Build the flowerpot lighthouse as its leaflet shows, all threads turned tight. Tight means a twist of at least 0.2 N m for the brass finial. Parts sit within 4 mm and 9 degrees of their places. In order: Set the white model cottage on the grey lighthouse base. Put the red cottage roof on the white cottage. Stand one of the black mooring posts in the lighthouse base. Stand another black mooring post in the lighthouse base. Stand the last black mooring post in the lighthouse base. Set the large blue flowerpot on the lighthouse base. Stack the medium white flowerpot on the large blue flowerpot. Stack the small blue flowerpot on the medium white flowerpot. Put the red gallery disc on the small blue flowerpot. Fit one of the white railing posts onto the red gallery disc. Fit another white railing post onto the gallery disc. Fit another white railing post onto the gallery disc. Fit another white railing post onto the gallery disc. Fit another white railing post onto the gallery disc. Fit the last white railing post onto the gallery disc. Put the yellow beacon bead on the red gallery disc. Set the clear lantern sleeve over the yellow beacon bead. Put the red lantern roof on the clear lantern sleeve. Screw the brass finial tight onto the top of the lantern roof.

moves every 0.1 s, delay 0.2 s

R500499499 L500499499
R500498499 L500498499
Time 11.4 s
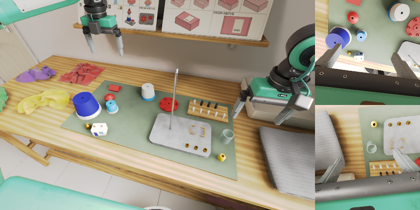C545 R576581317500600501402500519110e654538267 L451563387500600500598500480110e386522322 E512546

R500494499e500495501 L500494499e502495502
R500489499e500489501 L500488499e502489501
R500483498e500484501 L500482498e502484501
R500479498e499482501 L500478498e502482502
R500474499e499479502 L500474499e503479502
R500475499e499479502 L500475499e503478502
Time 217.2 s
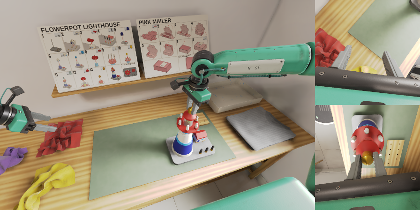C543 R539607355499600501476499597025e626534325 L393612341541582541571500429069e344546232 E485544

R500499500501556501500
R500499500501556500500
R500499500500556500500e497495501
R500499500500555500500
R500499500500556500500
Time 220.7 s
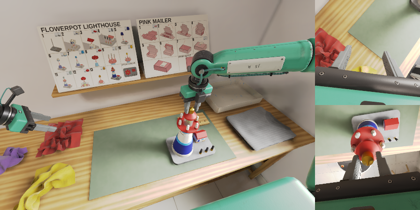C544 R539607355499600501591500542036e625531325 L393612341541582541571500429069e344546231 E485544

R501500499500444500500e501504501
R500500499501444500500
R500499499501445500500
R501499498500445500500e500503501
R501499499500445500500
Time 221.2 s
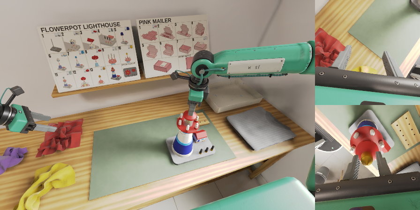C544 R538607355499600501503499600036e626534325 L393612341541582541571500429069e344546231 E485544

R500499499500444500500
R500499499500445500500e499503502
R501500499500445499500
R501499499501444499500e498502502
R501500499501444500500
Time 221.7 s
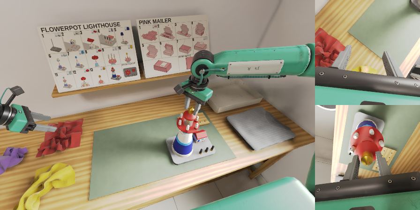C544 R538607355498600500423499564036e626536325 L393612341541582541571500429069e344546231 E485544

R501499499500444500500e500502501
R501499499500445500500
R500499499500446500500
R500500499500462500500
hold
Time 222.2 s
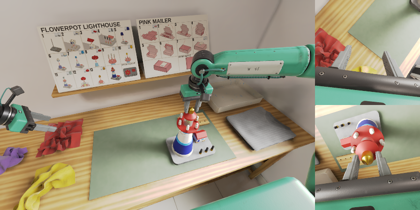C544 R539607355499600501405499470036e626537326 L393612341541582541571500429069e344546231 E485544

R501499499500497500500
R501499498500500500464
Re497495501
hold
hold
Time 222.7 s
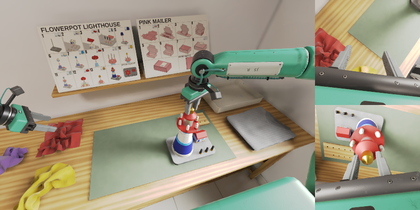C544 R538607355499600500420499440034e627538326 L393612341541582541571500429069e344546231 E485544

R501500499500501500500
R501500499500518500500
R501500499500540500500
R501500499500552500500
R500500499500555500500e496496502
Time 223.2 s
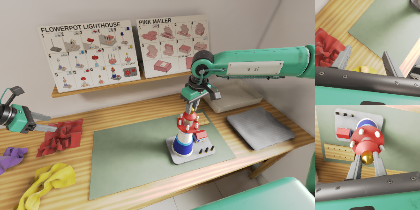C544 R539607355499600501415499448025e627537326 L393612341541582541571500429069e344546231 E485544

R500500499500555500500
R500500499500555500500
R500500499500556500500e498496501
R500500499500556501500
R500500499500555501500e498495500
